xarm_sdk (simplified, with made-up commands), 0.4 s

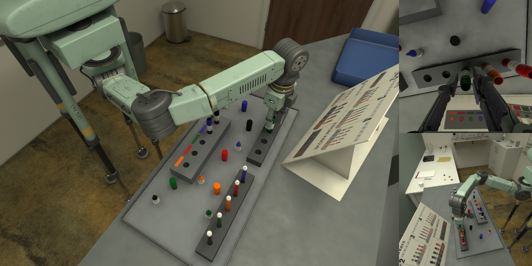R 718 269 88, 0 0 -100, 0 100 0, 29. Base. Camera 934 -261 707, -46 42 -78, 73 69 -5
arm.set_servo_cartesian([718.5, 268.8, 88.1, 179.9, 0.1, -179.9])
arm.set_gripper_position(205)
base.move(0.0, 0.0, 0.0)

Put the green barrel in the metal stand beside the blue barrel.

arm.set_servo_cartesian([718.4, 268.8, 85.8, 179.8, 0.1, -179.9])
arm.set_gripper_position(54)
base.move(-0.2, -0.1, 0.0)
